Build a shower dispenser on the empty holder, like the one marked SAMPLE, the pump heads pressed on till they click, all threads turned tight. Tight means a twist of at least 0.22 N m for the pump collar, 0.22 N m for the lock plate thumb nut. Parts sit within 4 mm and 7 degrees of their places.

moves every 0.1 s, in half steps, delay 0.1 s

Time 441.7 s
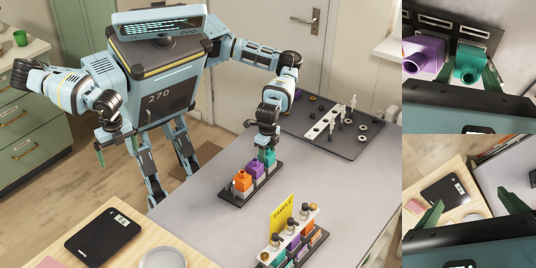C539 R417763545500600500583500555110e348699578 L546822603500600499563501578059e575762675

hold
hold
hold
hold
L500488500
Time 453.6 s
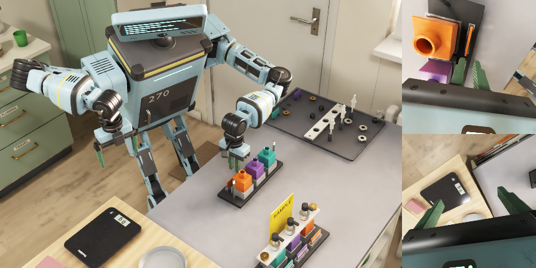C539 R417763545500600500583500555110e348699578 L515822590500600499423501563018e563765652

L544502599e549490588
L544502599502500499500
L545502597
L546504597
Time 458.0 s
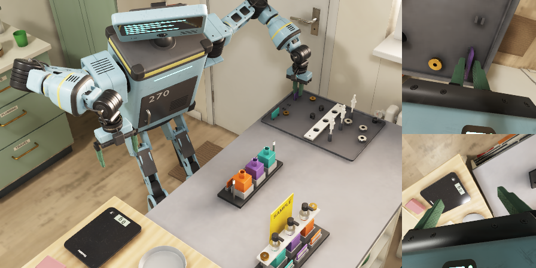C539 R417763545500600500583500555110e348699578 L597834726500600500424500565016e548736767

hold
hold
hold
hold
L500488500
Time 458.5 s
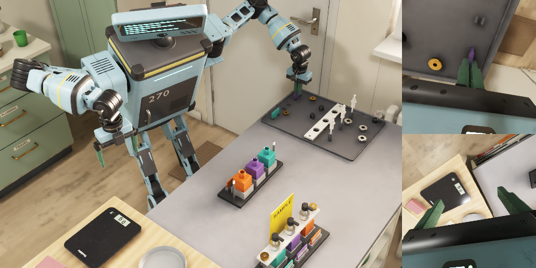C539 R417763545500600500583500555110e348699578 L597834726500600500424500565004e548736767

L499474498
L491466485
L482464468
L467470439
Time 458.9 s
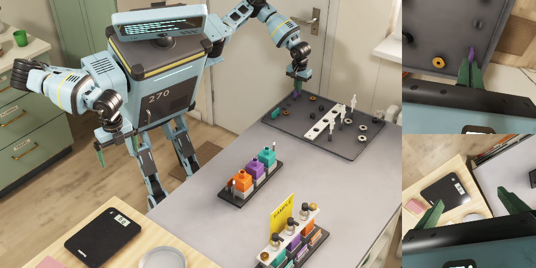C539 R417763545500600500583500555110e348699578 L595827723500600500424500565004e546734768

L456476418e512506493
L448482407e523514485
L447486403e533514476
L445490403499498502500e541518470
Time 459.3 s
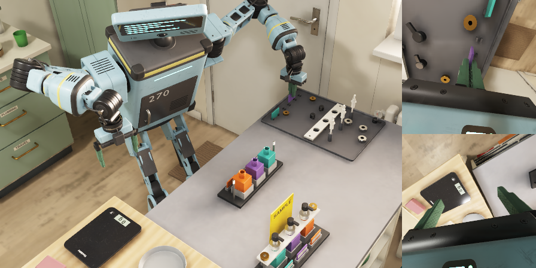C539 R417763545500600500583500555110e348699578 L584823703501600501424500565004e550736765

L445490403e545524464
L445490403
L445490403
L446488401498500499500
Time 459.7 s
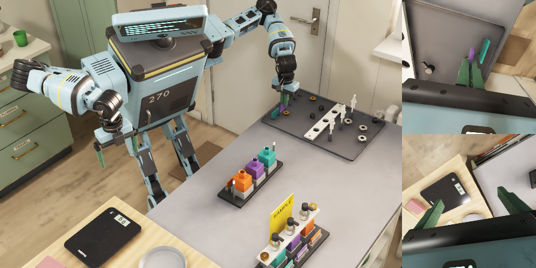C539 R417763545500600500583500555110e348699578 L573821685500600501423500564004e558740758

L445490403
L445490403
L445490403
L447490403499500502500e546530396
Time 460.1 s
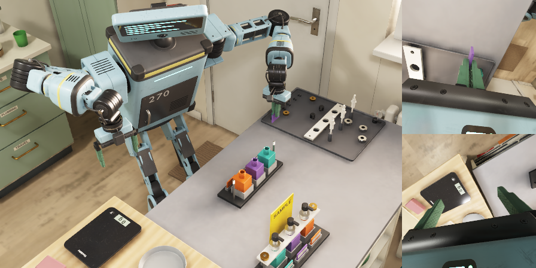C539 R417763545500600500583500555110e348699578 L561818664500600500423500564004e571747741

L447488403
L446488401
L445490403
L445490403
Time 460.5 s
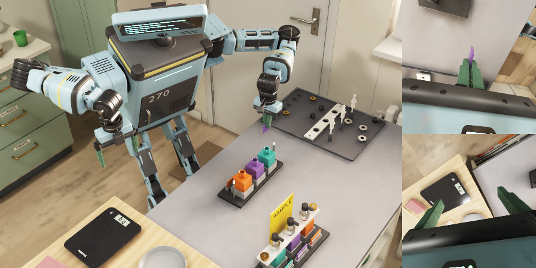C539 R417763545499600500583500555110e348699578 L548816639500600500423500564004e580756709

L445490405498498499500
L445488403e492510382
L447490403e483504384
L445494403e474506388
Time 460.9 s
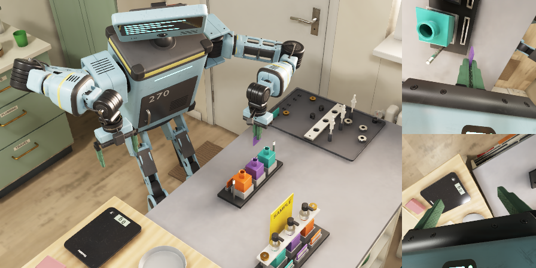C539 R417763545499600500583500555110e348699578 L538814621500600500423500563004e579758689

L447500405e466508394
L451514412498500501500
L460528425
L474534452
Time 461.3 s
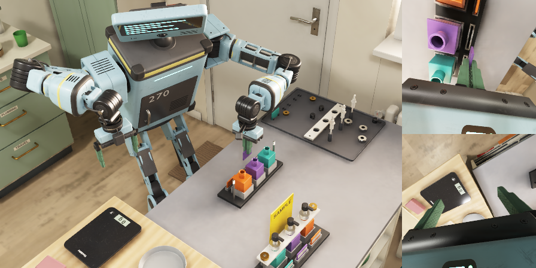C539 R417763545500600500583500555110e348699578 L526816599500600499423500563004e570761662

L486536476
L494530490
L499520498
L500512500
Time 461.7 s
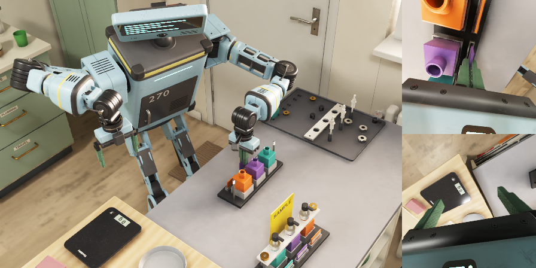C539 R417763545500600500583500555110e348699578 L523822596500600499423500563004e568765659

L502508501
hold
L499502502
hold
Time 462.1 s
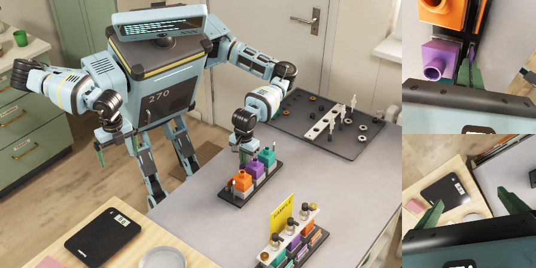C539 R417763545500600500583500555110e348699578 L524823596500600499423500563004e568765660

L500500500
L500500500
L500508500502500499500
L498516499
L498520499
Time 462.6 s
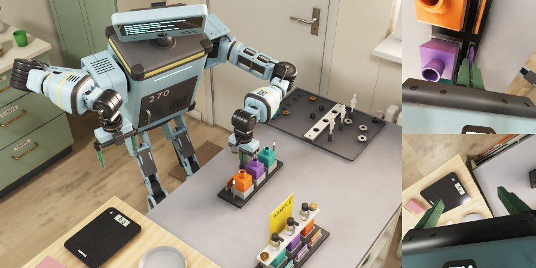C539 R417763545500600500583500555110e348699578 L523825596500600500423500563004e567765659

L500518500
L500518500
L500518500
L500518500
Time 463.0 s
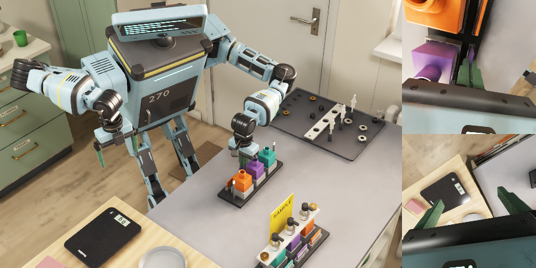C539 R417763545500600500583500555110e348699578 L523829596500600500423500563004e567768659

L500514500
L500508500
hold
hold
L500502500500500500510
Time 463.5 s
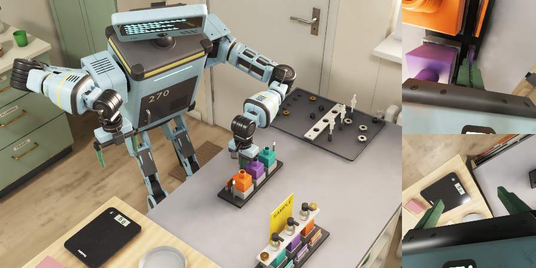C539 R417763545500600500583500555110e348699578 L523831596501600500423500563004e566769659

L500500500
hold
hold
hold
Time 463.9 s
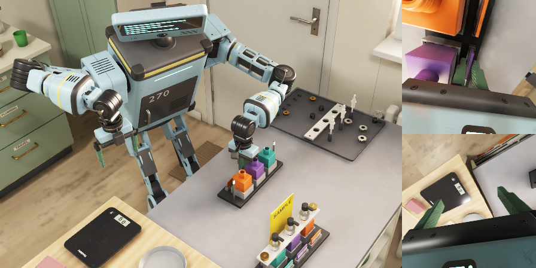C539 R417763545500600500583500555110e348699578 L523831596501600500423500563014e566769659

hold
L500486500
L501470502
L507456512
L511450528500500500504
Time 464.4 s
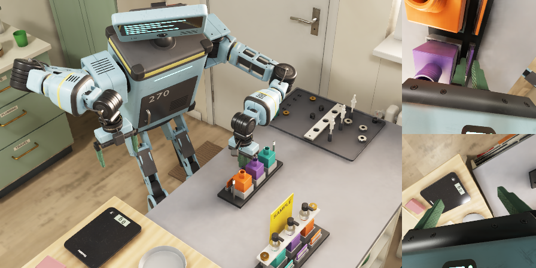C539 R417763545500600500583500555110e348699578 L524825597501600500423500563014e568766660

L523458554500502500500
L535472578
L544488592
L544500599e535484602
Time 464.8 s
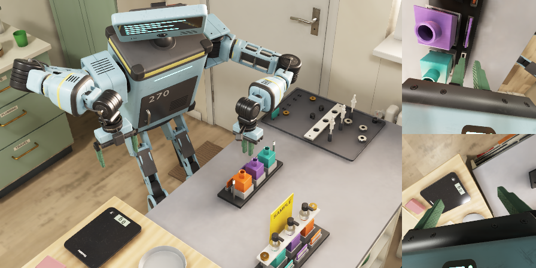C539 R417763545500600500583500555110e348699578 L530818609501600499423501564018e573763670

L544506601502502501500
L545508601
L545510601
L544508601
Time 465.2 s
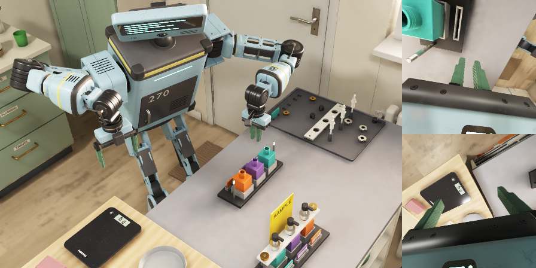C539 R417763545500600500583500555110e348699578 L541820634500600500424500565018e580759700

L544508601500502500500
L545510601
L546510599
L544508599502502501500
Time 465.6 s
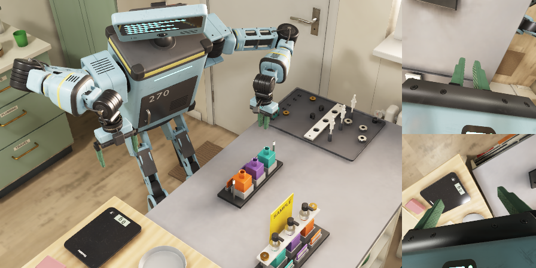C539 R417763545500600500583500555110e348699578 L551822656500600499424501565018e576753728

L544508601
L544508601
L541508594
L538508583e445464572
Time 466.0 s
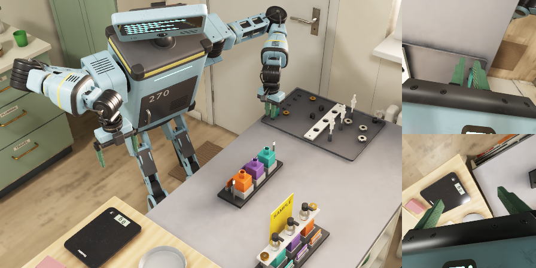C539 R417763545500600500583500555110e348699578 L560824678500600500425500566018e565743750

L529506564e455480554
L522504543501502498500e468488535
L513502528e481490518
L509500519
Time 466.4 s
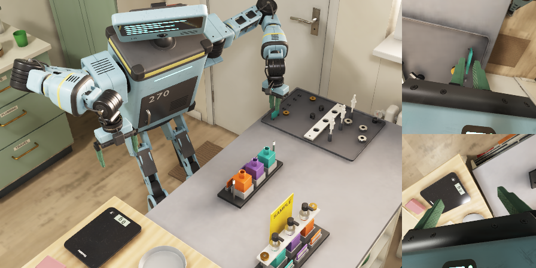C539 R417763545500600500583500555110e348699578 L565825688501600500426500567018e557739759

L506500510
L502502507
hold
hold
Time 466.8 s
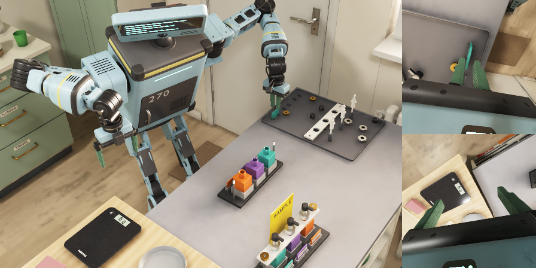C539 R417763545500600500583500555110e348699578 L566825690501600500426500567018e556738760

hold
L502508501
L502518501499498502500
L502528501
L502534501500498500500
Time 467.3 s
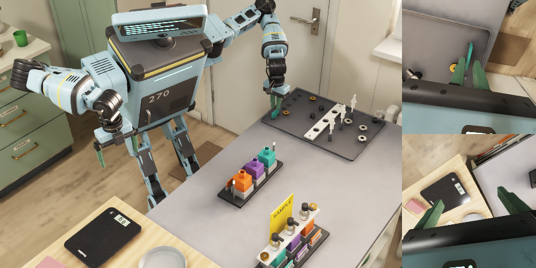C539 R417763545500600500583500555110e348699578 L566827690500600500425500566018e557739758

L502532501
L500522500
L500510500
hold
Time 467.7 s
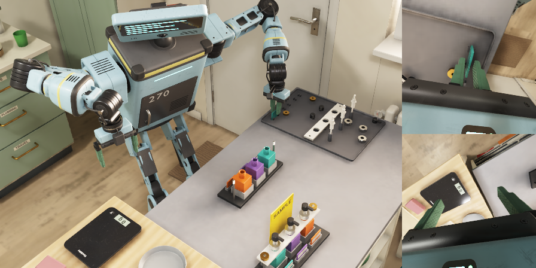C539 R417763545500600500583500555110e348699578 L566833690500600500425500566018e559740757

hold
L500500500500500500482
hold
hold
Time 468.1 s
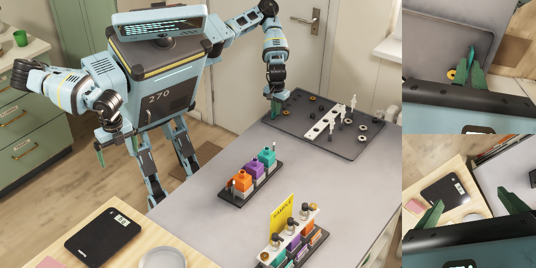C539 R417763545500600500583500555110e348699578 L566833690500600500425500566004e559740756

hold
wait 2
L500488500
L501476498
L495468488
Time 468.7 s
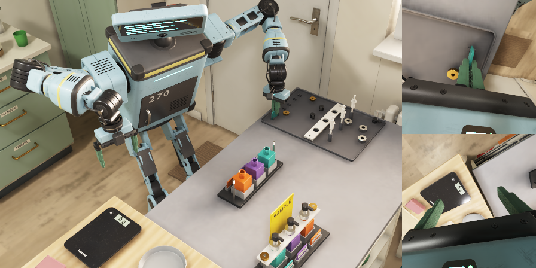C539 R417763545500600500583500555110e348699578 L566832690500600500425500566004e559739757

L489468472
L480470445
L473476422502498501500
L467482408
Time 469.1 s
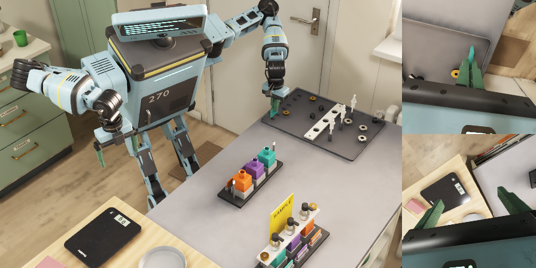C539 R417763545500600500583500555110e348699578 L563825682500600500425500566004e564743751

L464486403
L464488403
L464490403498498499500e546532398
L462490401e538532390
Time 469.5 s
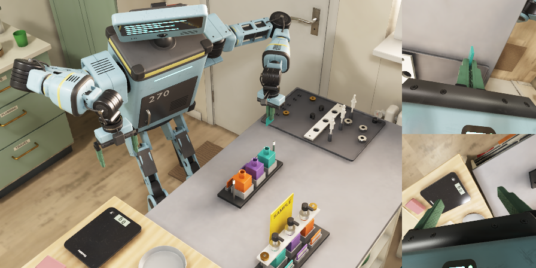C539 R417763545500600500583500555110e348699578 L555822661500600501424500565004e576752730

L464490401e530528388
L462492403499500502500
L464490401
L462490401
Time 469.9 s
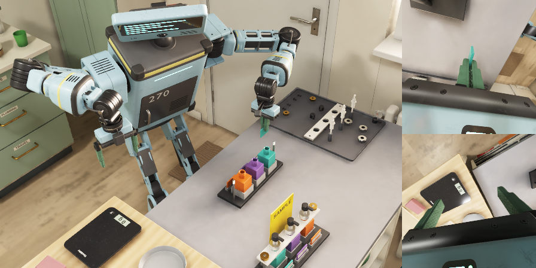C539 R417763545499600500583500555110e348699578 L548820642500600500423500564004e580756711

L461494405
L465498412498498499500
L473504422
L480510443
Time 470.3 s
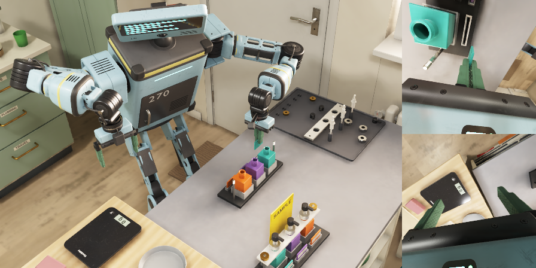C539 R417763545500600500583500555110e348699578 L539819619500600500423500564004e578761683

L485514463e490504460
L491516481
L498512491
L499510498
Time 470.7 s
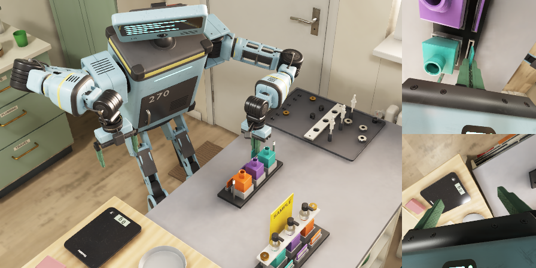C539 R417763545500600500583500555110e348699578 L536822612500600500423500564004e576762678

L501508498
hold
hold
hold
